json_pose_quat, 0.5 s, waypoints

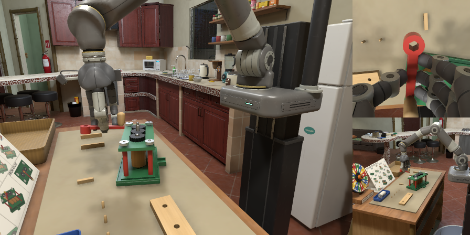R 643 -8 221, -6 2 -100, -25 -97 0, 11, tips 0 -17 175, 30 17 178, 0 17 178, -30 17 178. Base. Camera 754 646 412, -46 -85 -26, -88 47 0
{"arm": {"position": [0.643, -0.008, 0.221], "rotation": [0.005, -0.992, 0.126, 0.031], "gripper": 0.011, "thumb": [0.000, -0.017, 0.175], "index": [0.030, 0.017, 0.178], "middle": [0.000, 0.017, 0.178], "ring": [-0.030, 0.017, 0.178]}, "base": [0.000, 0.000, 0.000]}

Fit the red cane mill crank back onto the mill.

{"arm": {"position": [0.473, -0.050, 0.223], "rotation": [0.013, -0.981, 0.181, 0.063], "gripper": 0.000, "thumb": [0.000, -0.004, 0.170], "index": [0.030, 0.011, 0.175], "middle": [0.000, 0.009, 0.175], "ring": [-0.030, 0.009, 0.175]}}
